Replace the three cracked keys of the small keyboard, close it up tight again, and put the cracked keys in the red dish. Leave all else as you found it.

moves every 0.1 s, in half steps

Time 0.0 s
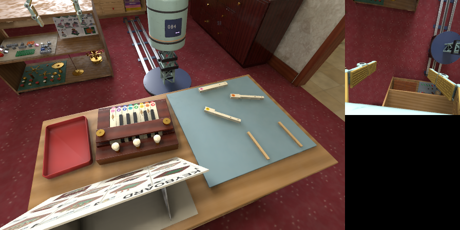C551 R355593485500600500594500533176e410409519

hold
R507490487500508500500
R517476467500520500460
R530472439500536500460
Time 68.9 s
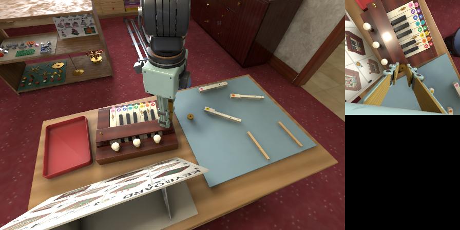C551 R499610340500600500524500597026e498453433

R500500500500418500500
R500500500500418500500
R500500500500418500500
R500500500500418500500
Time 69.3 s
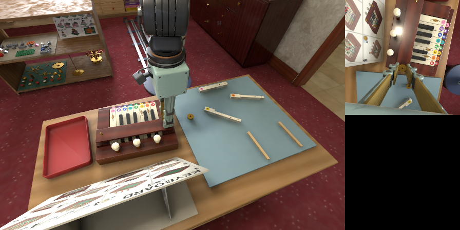C551 R499610340500600500464500593026e498453433

R500500500500416500500
R500500500500416500500
R500500500500418500500
R500500500500418500500
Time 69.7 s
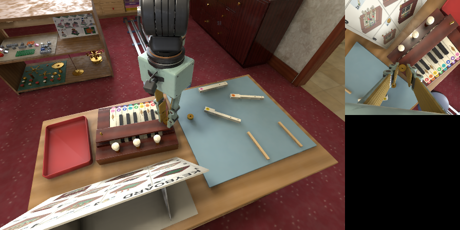C551 R499610340500600500416500555026e498453433

R500500500500418500500
R500500500500432500500
R500500500500464500500
hold
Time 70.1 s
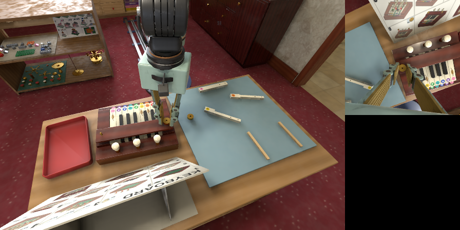C551 R499610340501600500402501519026e498453433

hold
R500500500500504500510
R500500500500512500500
R500500500500540500500
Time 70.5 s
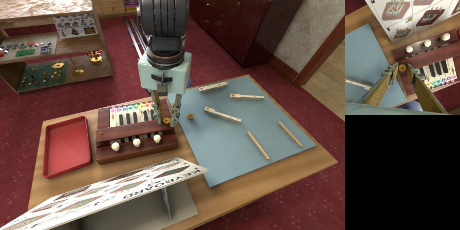C551 R499610340500600500403500526037e498453433

R500500500500568500500
R500500500500582500500
R500500500500584500500
R500500500500582500500
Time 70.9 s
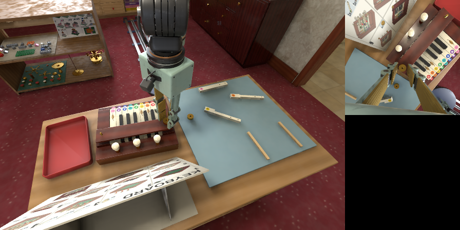C551 R499610340500600500435500576037e498453433

R500500500500582500500
R500500500500582500500
R500500500500582500500
R500500500500582500500
